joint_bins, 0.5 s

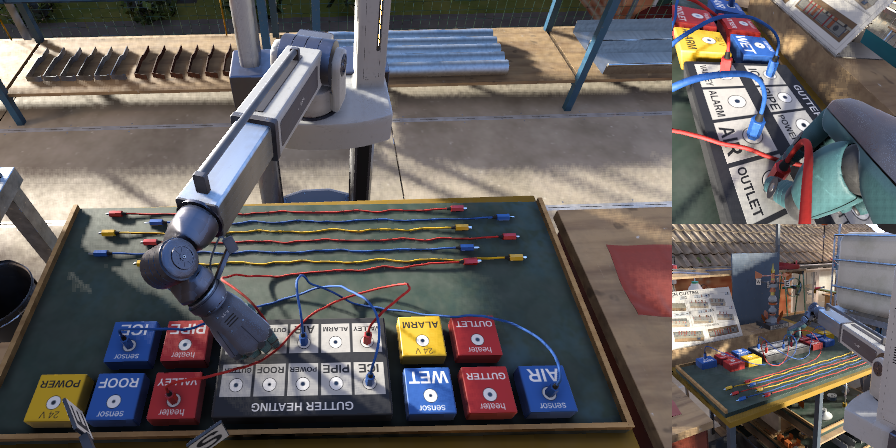R joints 19 95 220 41 -87 -53, 748 -94 71, -17 24 -95, 76 65 3, 0, tips 18 42 122, 16 63 122, 7 32 71, -8 29 64, -17 31 57. Torso joints 576. Base. Camera 1142 6 849, -64 4 -77, 6 100 0

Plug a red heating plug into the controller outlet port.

126 128 92 115 170 180 0 128 128 128 128 128 128 128 128 128 128 128 128 128 128 128 128 128 128 128
